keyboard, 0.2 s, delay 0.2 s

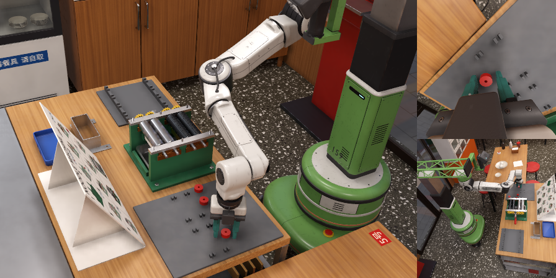R 118 1109 1003, 0 100 0, -100 0 3, 42. Base. Camera 1953, 4 61 79, 100 -6 0

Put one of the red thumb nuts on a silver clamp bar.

> f1 w1 x40
